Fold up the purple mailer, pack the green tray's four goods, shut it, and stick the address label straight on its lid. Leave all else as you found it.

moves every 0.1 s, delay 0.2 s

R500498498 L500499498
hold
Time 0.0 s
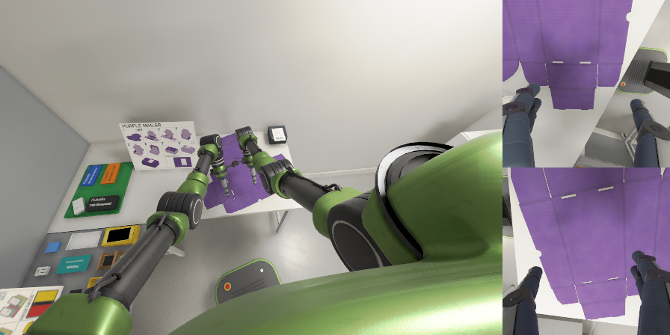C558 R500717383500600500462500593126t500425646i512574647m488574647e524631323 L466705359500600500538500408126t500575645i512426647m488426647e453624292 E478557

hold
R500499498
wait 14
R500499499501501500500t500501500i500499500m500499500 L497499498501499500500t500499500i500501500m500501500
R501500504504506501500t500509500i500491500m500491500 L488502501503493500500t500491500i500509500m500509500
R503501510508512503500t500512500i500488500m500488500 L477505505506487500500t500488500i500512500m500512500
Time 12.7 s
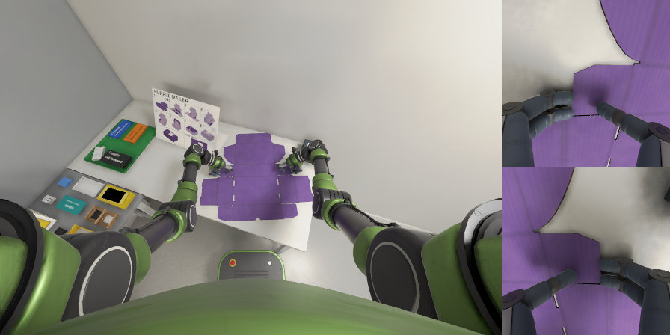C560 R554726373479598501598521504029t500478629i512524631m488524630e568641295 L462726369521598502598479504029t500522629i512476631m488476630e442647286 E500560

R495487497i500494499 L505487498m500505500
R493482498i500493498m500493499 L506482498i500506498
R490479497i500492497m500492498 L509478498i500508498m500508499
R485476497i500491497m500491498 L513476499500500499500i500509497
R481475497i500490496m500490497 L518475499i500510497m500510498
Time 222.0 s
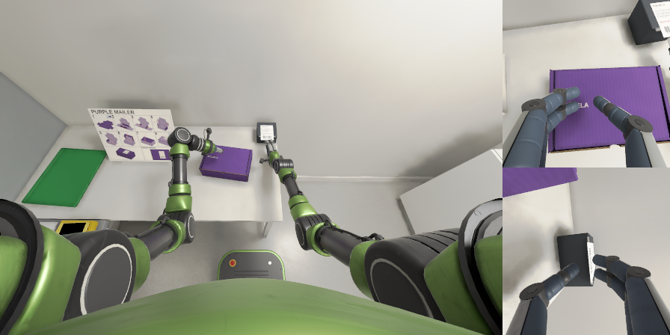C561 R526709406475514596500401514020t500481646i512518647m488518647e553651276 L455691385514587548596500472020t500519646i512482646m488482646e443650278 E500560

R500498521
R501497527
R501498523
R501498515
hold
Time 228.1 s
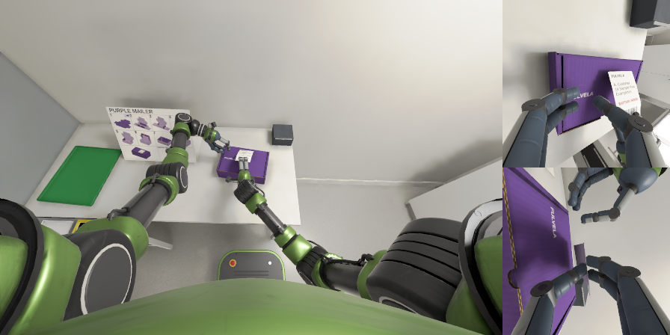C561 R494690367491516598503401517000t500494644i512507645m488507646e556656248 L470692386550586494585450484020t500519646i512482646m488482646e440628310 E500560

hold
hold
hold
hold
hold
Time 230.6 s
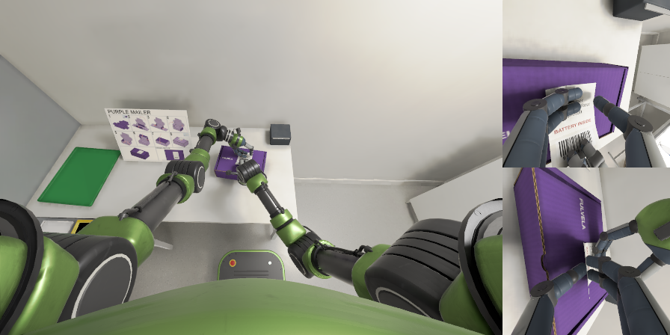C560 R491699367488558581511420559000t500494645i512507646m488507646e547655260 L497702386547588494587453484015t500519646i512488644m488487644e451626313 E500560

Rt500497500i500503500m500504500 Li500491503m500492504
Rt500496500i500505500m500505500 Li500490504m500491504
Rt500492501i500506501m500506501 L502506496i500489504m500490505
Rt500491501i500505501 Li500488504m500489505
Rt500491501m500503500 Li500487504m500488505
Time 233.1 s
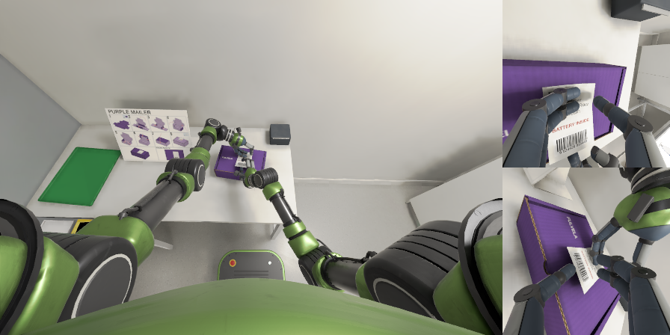C560 R492697366471549582535426557030t500476645i512523647m488523647e554656253 L497701387547588495587453483019t500519646i512483646m488483646e451625315 E500560

R497499507488499479500
R497498507488499479500 Li500477504m500478505
R497498506488499481500
R497498505489500484500 Li500476504
R498499504490500487500
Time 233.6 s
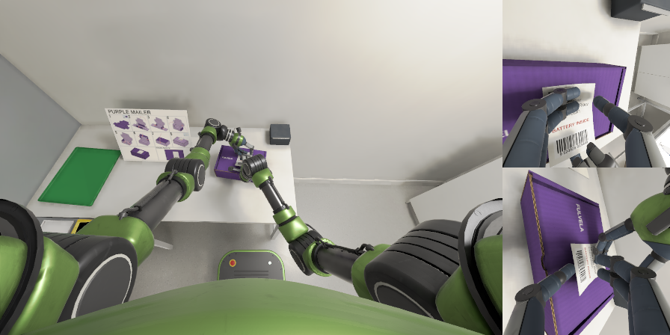C560 R491697368484566573515428568030t500476646i512523647m488523647e546654265 L497701387547588494587453483019t500519646i512483646m488483647e451625315 E500560

R498499503490500489500 Lm500478504
R499500502492500495500 Lm500477504
R501501501496500504500
R503502500500500513500
R504501499503500518500 Li500475504
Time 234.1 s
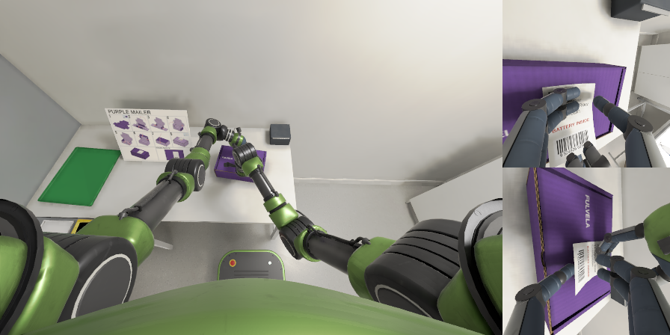C560 R491697369491576565508436576030t500476646i512523647m488523647e541651273 L498701387547588494587453483019t500519646i512483646m488483647e452625314 E500560

R504501499504500520500
R504501500504500520500 Lm500477504
R503501500503500520500 Lm500477504
R503501500503500520500
R503502500504500520500
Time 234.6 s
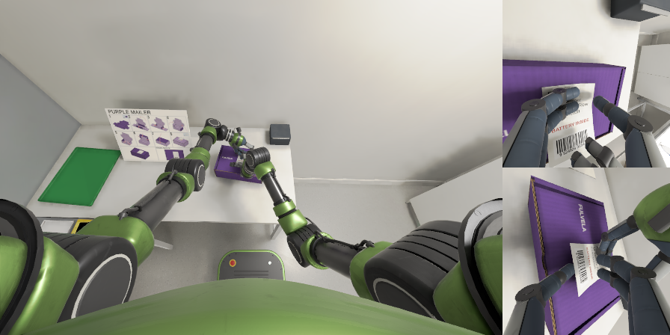C560 R492697369472568568524437574030t500476646i512523647m488523647e548654266 L497701387547588495587453483020t500519646i512482647m488482647e451625315 E500560

R504502500504500520500
R503502497506502515500
R500501493510504506500 Lm500477504
R498500489514506498500
R496500487516507493500
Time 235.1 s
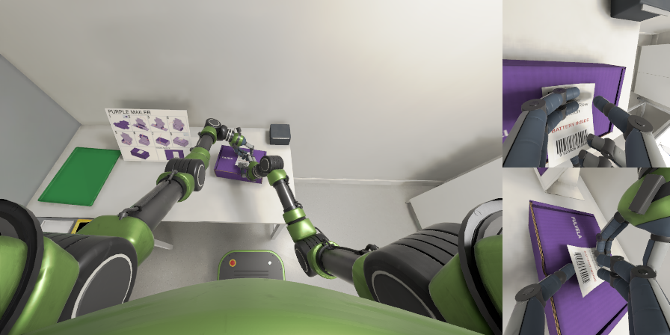C560 R493697368459555573540439568030t500476646i512523647m488523647e552656259 L497701387547588494587453483020t500519646i512482647m488482647e451625315 E500560

R497499489514506493500
R498499493
hold
hold
Lm500477504
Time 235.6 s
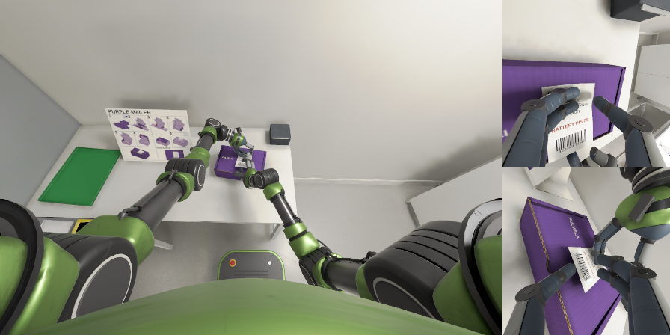C560 R492697364468544584540426554030t500476646i512523647m488523647e555657251 L497701387547588495587453483020t500519646i512482647m488482647e451625315 E500560

hold
hold
hold
R499501501 Lm500476504
hold
hold
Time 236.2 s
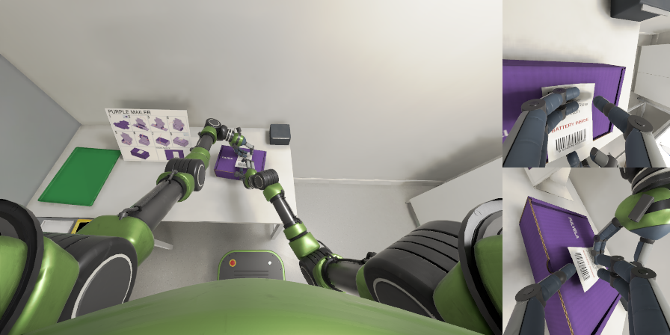C560 R492697364468544584540426554030t500476646i512523647m488523647e555657250 L497701387547588495587453483020t500519646i512482647m488482647e451625315 E500560

R499500501
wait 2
R497499492499500495500
R496498484498500489500
R493494475497500483500
R493489472496501479500 L498509496
R492484470496501477500 L498501495
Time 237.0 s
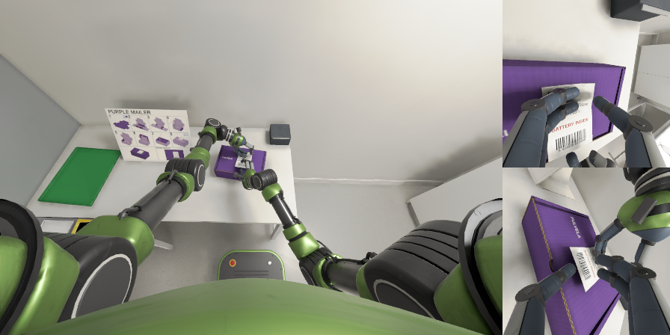C560 R491697361471548583534424555030t500476646i512523647m488523647e555657250 L497701387547588494587453483020t500519646i512482647m488482647e451625315 E500560

R496480471497501477500t500496500i500504500m500504500 L497494492
R512475474500503481500t500488500i500512500m500512500 L494495481
R530471477503505487500t500485500i500514500m500515500 L492501469i500483502m500483502
R544468478506506492500 L493509469i500490501m500490501
R550467478508506494500 L496516477i500495501m500494501
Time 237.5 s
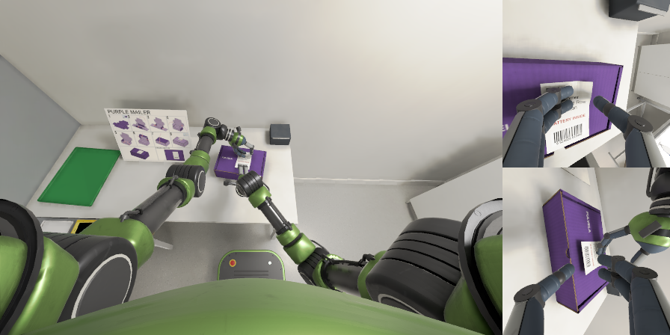C561 R492689349489556582511419558042t500469646i512529647m488529647e556657246 L497698384547588495587453483032t500519646i512469649m488470649e451634305 E500560

R552467480509507494500i500503500 L499516487i500498500m500497500
R552468482508507494500 L500514492i500499501m500498501
R552468483508507494500 L501504493i500499501m500498501
R549469483508506495500 L501495490i500499501m500498501
R535478487506505496500 L499496476i500499501m500499501
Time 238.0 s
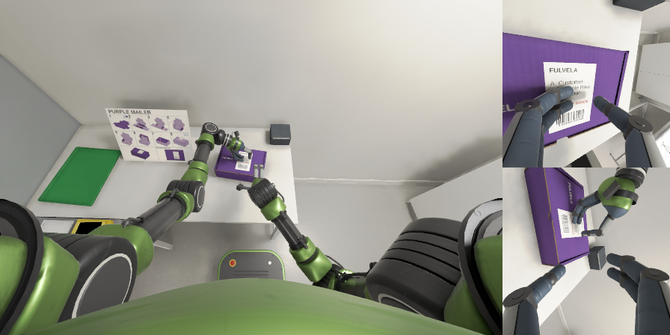C560 R515674341502547588508412547060t500461646i512538647m488538647e566656234 L495700379546589495587454483027t500519646i512475648m488475648e450638301 E500560

R519488491 L496501465i500501501m500501501
L495508468i500506499m500506499
L496513480i500508498m500508498
L497512491i500506498m500507498
R500500501 Li500503499m500504499
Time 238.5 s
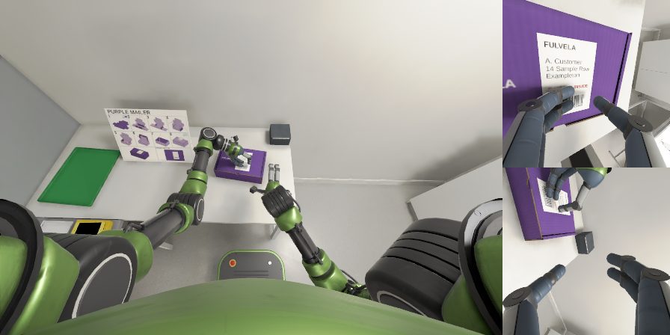C560 R524668337507542590507409542060t500461646i512538647m488538647e570654228 L494701369547588495587453484022t500519646i512480647m488479648e449645290 E500560

L500506498
hold
Lm500497501
Li500496502m500496502
Li500495502m500495502
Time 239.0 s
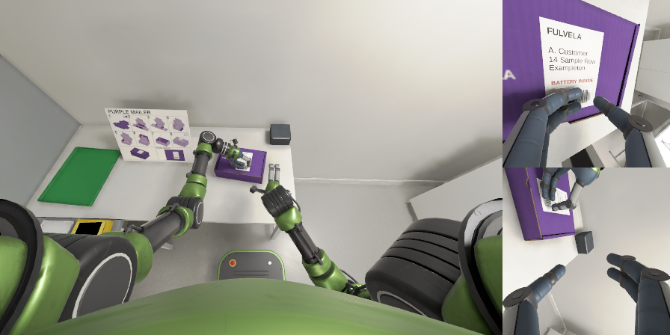C560 R524668337507542590507409542060t500461646i512538647m488538647e570654228 L494702369547588495587453484016t500519646i512486645m488486645e449645290 E500560

Li500494502m500494502
R501500499 Lm500493503
Li500493503
Li500493503m500492503
Li500492503m500492503
Li500492503m500491503
Li500491503
Lm500490503
L498494496502500499500t500508500i500482503m500481502
L494476492506500499500t500516500i500471501m500470501
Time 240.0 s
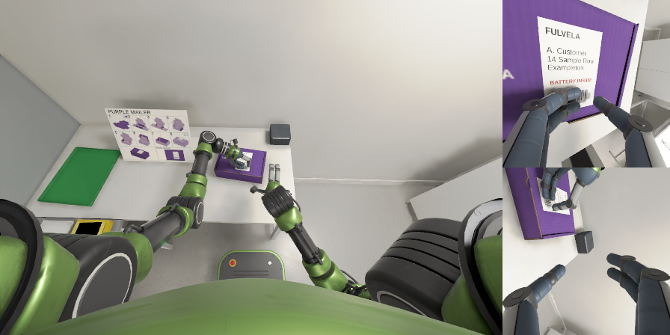C560 R524668337507542590507409542060t500461646i512538647m488538647e570654228 L494702369547588495587453484018t500519646i512484646m488484646e449645290 E500560

L486462485509500498500t500519500i500464499m500464499
L477455478511500498500i500477498m500475498
L469457469512500498500i500497499m500497499
L464461465512501498500i500508500m500508500
L461465463511501498500i500510500m500511500
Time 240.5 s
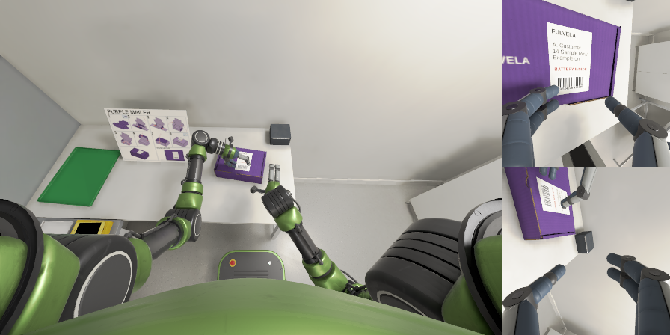C561 R524668337507542590507409542060t500461646i512538647m488538647e570654227 L488689362548587505586454478070t500538646i512452646m488451646e447651276 E500560

L460467463511501498500m500507500
L467473469509500498500
L480483480
L491492491
hold
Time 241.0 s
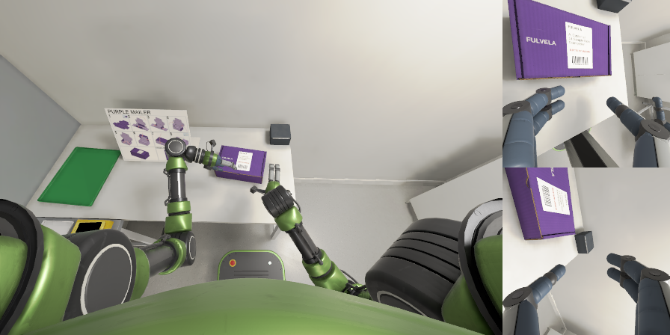C560 R525668337507542590507409542060t500461646i512538647m488538647e570654228 L474676349551584518585455471060t500539646i512461646m488461646e444655261 E500560

hold
hold
hold
hold
hold
L499500500
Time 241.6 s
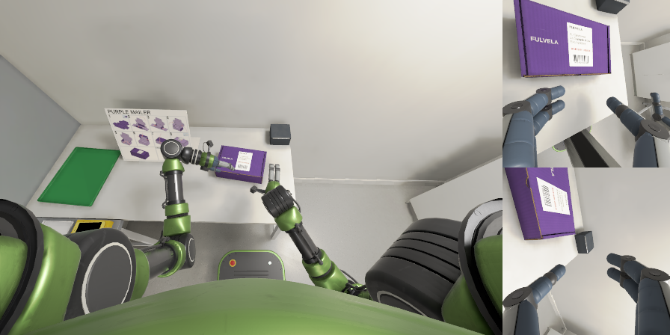C560 R524668337507542590507409542060t500461646i512538647m488538647e570654227 L473676349551584518585455471060t500539646i512461646m488461646e444655261 E500560

hold
hold
hold
hold
hold
hold
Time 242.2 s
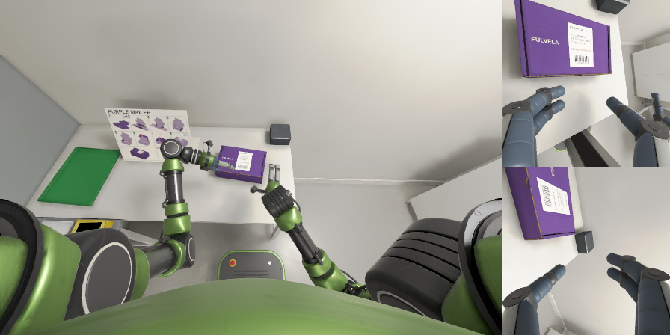C561 R524668337507542590507409542060t500461646i512538647m488538647e570654227 L473676349551584518585455471060t500539646i512461646m488461646e444655261 E500560

hold
hold
hold
hold
hold
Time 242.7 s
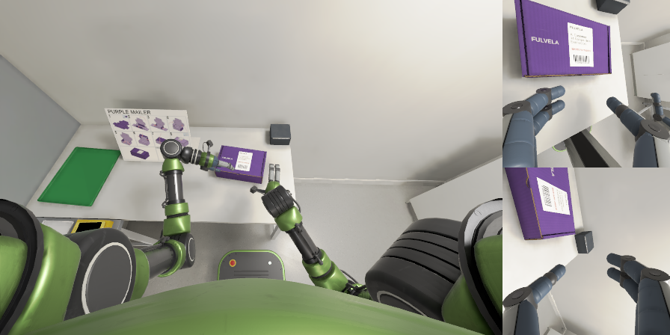C561 R524668337507542590507409542060t500461646i512538647m488538647e570654227 L473676349551584518585455471060t500539646i512461646m488461646e444655261 E500560

done
